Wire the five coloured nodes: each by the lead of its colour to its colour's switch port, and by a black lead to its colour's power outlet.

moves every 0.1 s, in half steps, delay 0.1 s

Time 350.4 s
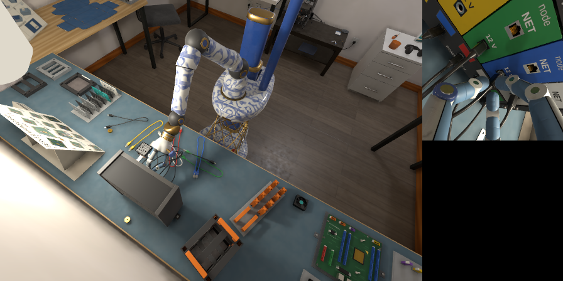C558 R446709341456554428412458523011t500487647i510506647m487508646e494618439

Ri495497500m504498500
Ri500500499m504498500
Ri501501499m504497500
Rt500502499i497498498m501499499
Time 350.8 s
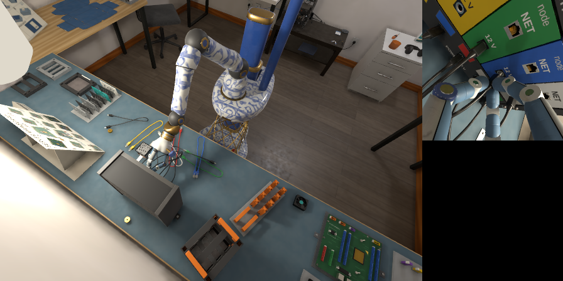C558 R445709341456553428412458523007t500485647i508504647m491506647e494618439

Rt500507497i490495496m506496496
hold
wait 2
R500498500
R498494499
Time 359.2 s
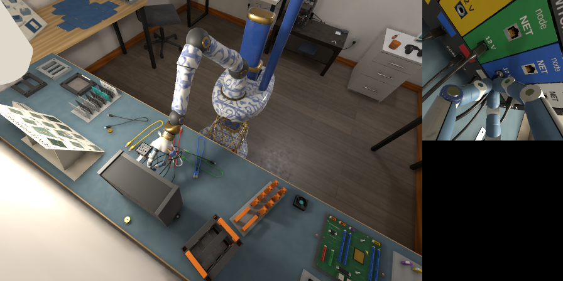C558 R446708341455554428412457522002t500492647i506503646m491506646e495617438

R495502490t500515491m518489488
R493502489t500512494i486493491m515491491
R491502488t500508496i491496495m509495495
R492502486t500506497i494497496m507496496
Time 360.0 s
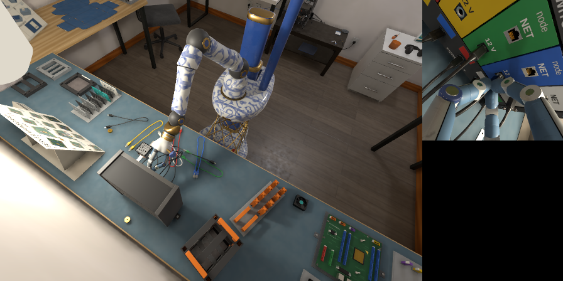C558 R446708340456554429412457522002t500490647i505503645m489505646e495617438

R490498494
R488496493
R486496492
hold
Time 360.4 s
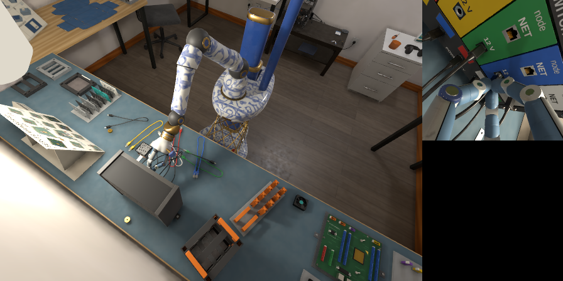C558 R446708340456555429412457522002t500491647i505502645m489505646e495617438

R488500488
hold
hold
R488502488
R487502487
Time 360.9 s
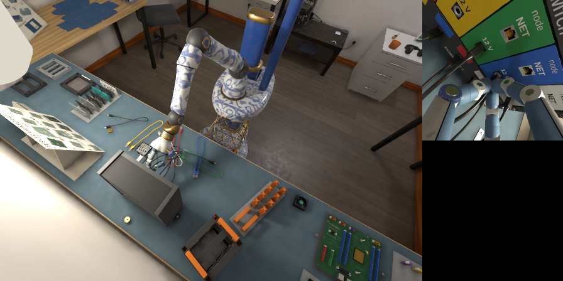C558 R445707340456555429412457522002t500491647i505502645m489505646e495617438

R488500485
R486502484
hold
R490502489
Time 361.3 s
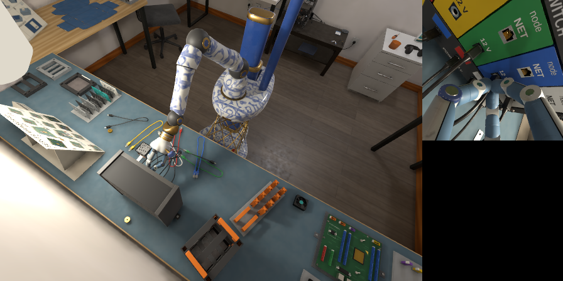C558 R445707339456554429412457522002t500491647i505502645m490505646e495617438

hold
hold
R490504489
R489504487
R488504485
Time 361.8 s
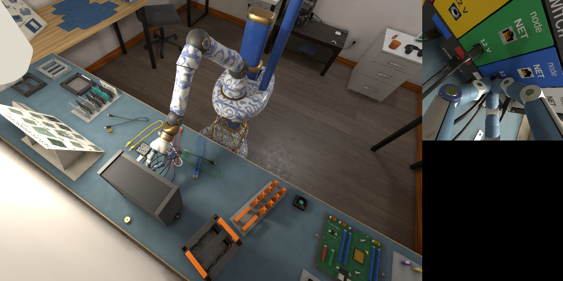C558 R445707339456554429412457522002t500491647i505502645m490505646e495618437

hold
hold
R494506494
R501506503
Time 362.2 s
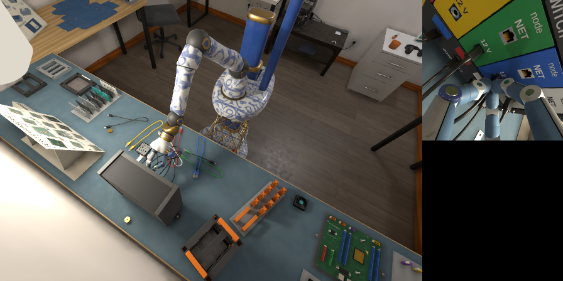C558 R445707339456554429412457522002t500491646i505503645m490505646e495618437

R503504507
R506504509
hold
R503502507t500507496i493496496m508494495
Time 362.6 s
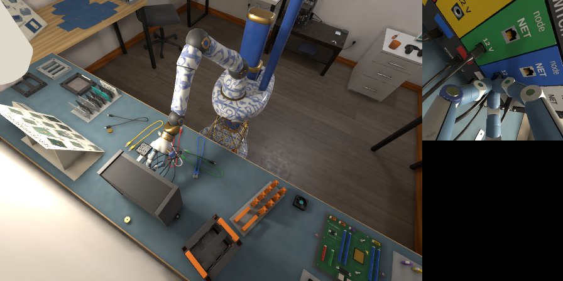C558 R446708340455554428413457522002t500492646i506503645m491507646e495617438

Rt500508496i492495495m509493495
Rt500509496i491494495m510492494
Rt500506497i493496496m507494496
R502502504t500502498i498499498m503496497
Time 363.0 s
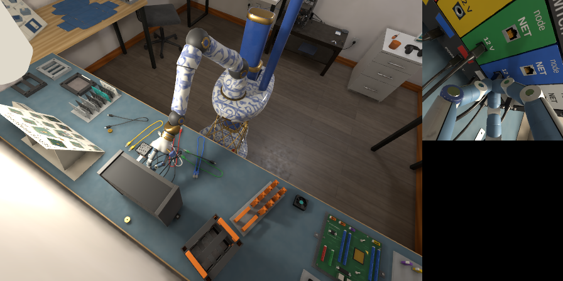C558 R446708340455554428413457522000t500493646i505503645m492507646e495617438

R503498507t500493500i506504501m495500500
R508492514t500488500i512507501m490503501
R514484523t500488501m489505502
R521472539t500493500m493504501
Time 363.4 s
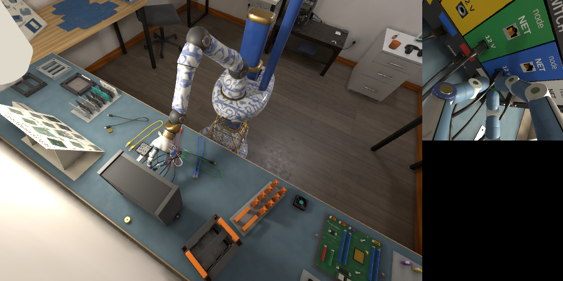C558 R448706343455554429412457522019t500482646i514508646m485509646e496614440

R523462559500502500500i504502501m497502500
R506462581501512498500
R484470598504522498500
R456488602505530496500
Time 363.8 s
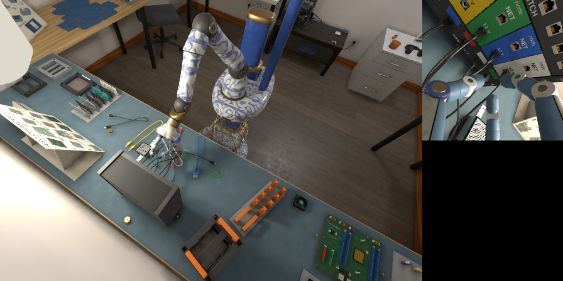C558 R449699359450555433414458529026t500479646i518510647m482510646e504605450

R435500603505536496500
R421510599505538496500
R418514593505540496500
R416516592505540496500
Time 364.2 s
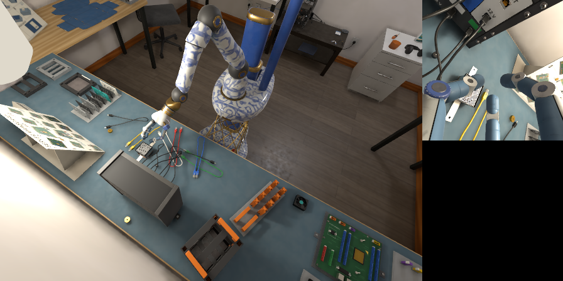C558 R436700378438558447422459547026t500479646i518510647m482510646e506602453

R416516592506540494500
R414516590506540494500
R413516588503540495500
R412518589503540495500
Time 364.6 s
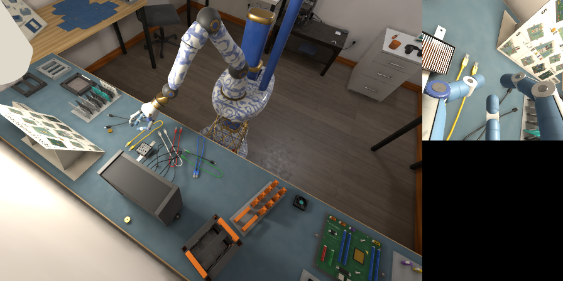C558 R416704400428562470438461568026t500479646i518510647m482511646e504604450

R412520589503540495500
R413524588503540495500
R413526585503540495500
R413532581500538496500
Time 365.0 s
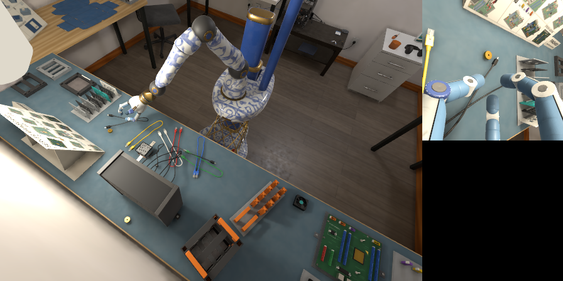C558 R397709419425566492458462582026t500479646i518510647m482511646e499611442

R417540574500534496500
R425546564502528497500
R434544546503520499500
R446544530502514501500
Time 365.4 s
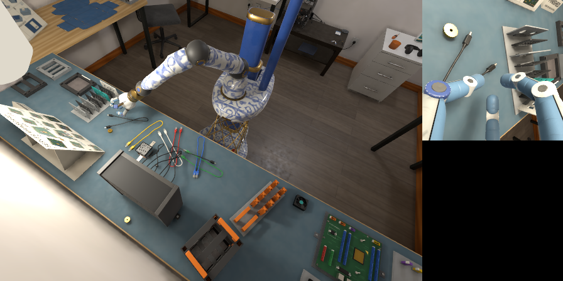C558 R382718433428569507474463589026t500479646i518510647m482511646e494629425

R460544520500510500500
R472538511
R483528504
R492514502
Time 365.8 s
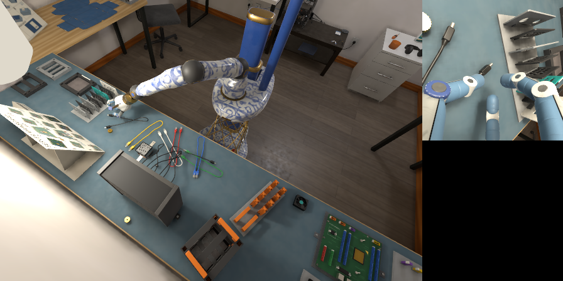C558 R376726437428569510478463590026t500479646i518510647m482511646e490641421

hold
hold
hold
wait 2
R492506498
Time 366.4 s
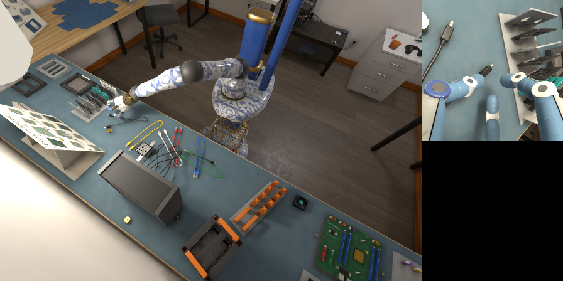C558 R375726437428569510478463590026t500479646i518510647m482511646e489641422

R483512497500502500500
R476518497500504500500
R473522495
R476526497
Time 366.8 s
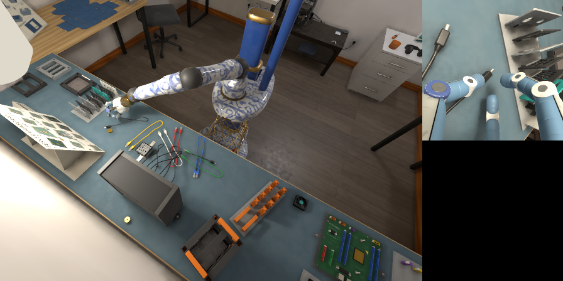C558 R371730436428569512480463591026t500479646i518510647m482511646e488651419

R480526497500502500500
R488522500
R496516500
R499508502499500502500
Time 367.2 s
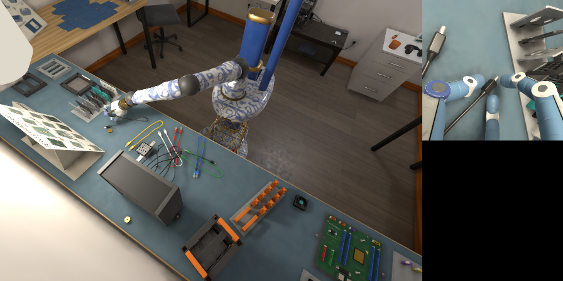C558 R368734436429569512480463591025t500480646i518510647m482511646e486657418

Rt500499501
hold
hold
Rt500503501i495497500m503497500
hold
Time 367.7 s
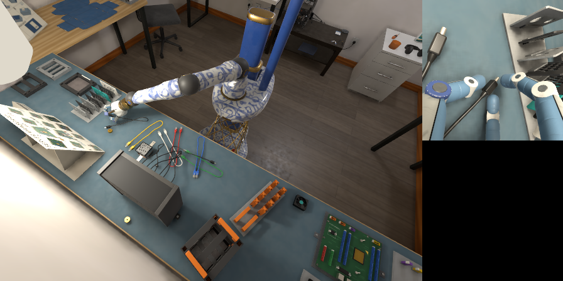C558 R368734436428568512481464591025t500481646i518510647m482511646e486656419

Rt500503501i495497500m504497501
Rt500504500i496498499m504498500
Rm504497500
Rt500502499i495497498m504497498
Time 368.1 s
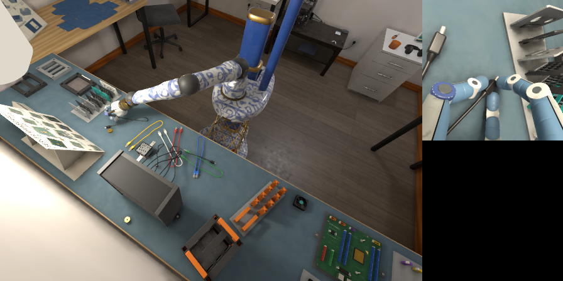C558 R368735436428569512481464591013t500486646i512507647m487508647e485657419

Rt500506497i490494495m510494495
Rt500511494i485491491m515491490
hold
Rt500506497i496498498m508493495
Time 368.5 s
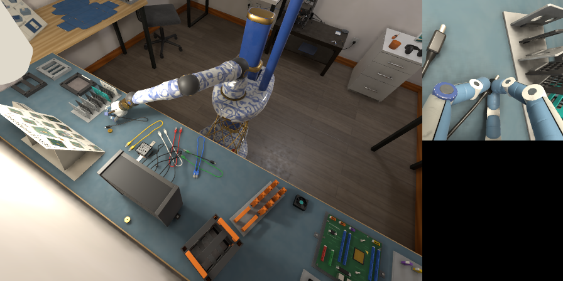C558 R368735436428568512481464591004t500488645i505503643m490508646e485657419

Rt500508496i495498497m509492494
Rt500509496i494497497m511491493
Rt500510495i493496495m512489491
R501494498
